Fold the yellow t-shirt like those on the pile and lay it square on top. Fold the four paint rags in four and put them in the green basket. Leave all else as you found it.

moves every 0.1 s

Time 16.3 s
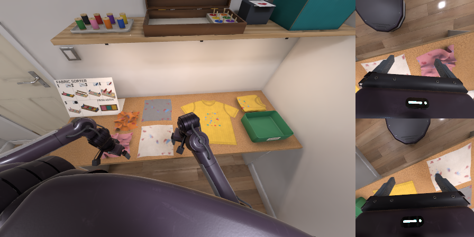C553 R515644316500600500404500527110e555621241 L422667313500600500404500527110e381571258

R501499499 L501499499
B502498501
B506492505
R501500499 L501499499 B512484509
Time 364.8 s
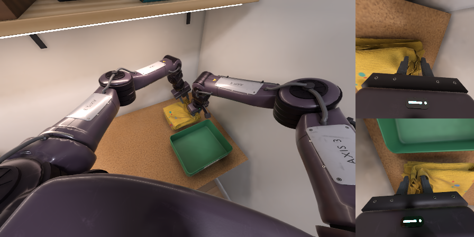C553 R534644369503597525412514454032e575547298 L519644397531595511584468544033e459560328

hold
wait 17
R501496498
R501493498
R500489498
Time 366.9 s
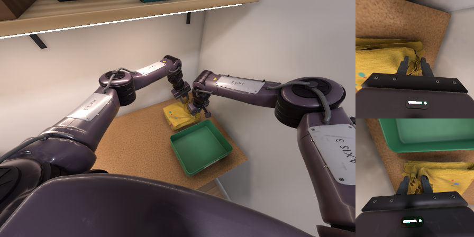C553 R534642369502597525412514454032e575546298 L520644397531595510584468544033e459560328

R500485498500500500497
R500482498
R499481498500500500490
R497484497
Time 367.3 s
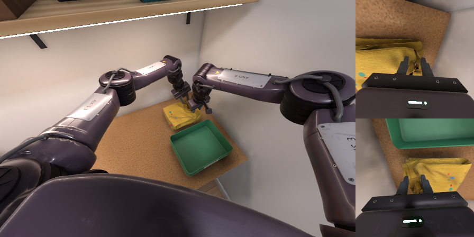C553 R533635369502597525412514454032e576542297 L520644397531595510584468544033e459560328

R493489496499500501476
R484493494499500502500
R477495491499500502492
R474498489
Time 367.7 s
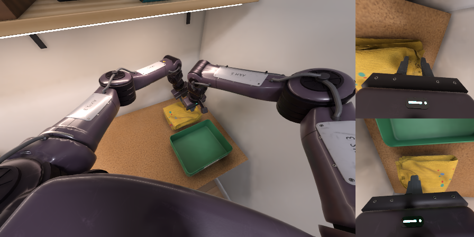C553 R525632366500597523412511454000e574541298 L519644397531595510584468544033e459560328

R475501490500500501500
R476506490e482505503
R479511491e483505502
R487513494e485509502
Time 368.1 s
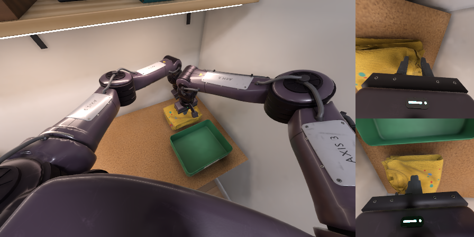C553 R515636363500597523412511454000e568542299 L520644397531595510584468544033e459560328

R494514497501500499500
R500513499501500498500
R502511499501500498500
R503508500
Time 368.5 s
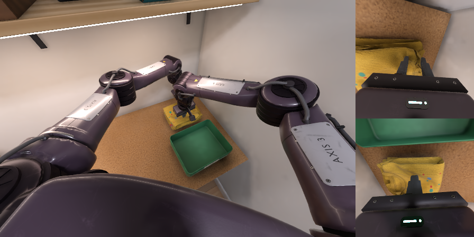C553 R515641363502597524412514454000e564546299 L520644397531595510584468544033e459560328

R502505500
R502501499
hold
hold
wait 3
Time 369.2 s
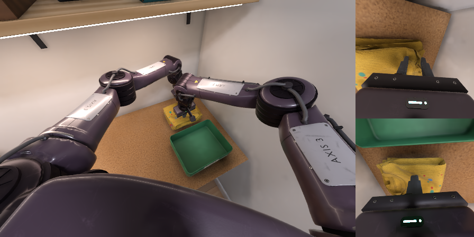C553 R515642363502597525412514454000e564547299 L520644397531595510584468544033e459560328

hold
R500497498 L501498496
R500494497 L502498494
R500492496 L502498493
R500490495 L502499493500500499500
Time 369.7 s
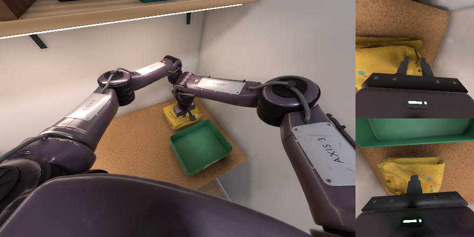C553 R515640363502597525412514455000e565546299 L520643396531595511584468544033e458560328

R501487494500500500510 L503499493
R501486493500500500507 L505499496501500498500
R501486491500500500510 L508499499502500497500
R501486490 L511499500502500497500
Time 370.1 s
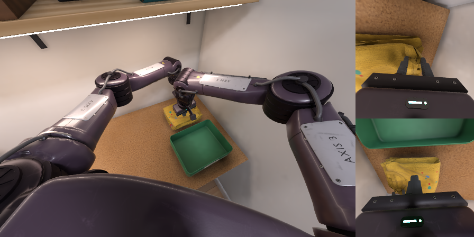C553 R515635360502597525412514454000e568542299 L522644395534593512583464543033e456561328

R502487490500500500514 L513499502502500497500
R502488489 L515499504502500496500
R502488488500500501515 L515499505502500496500
R502489487 L517499505502500497500
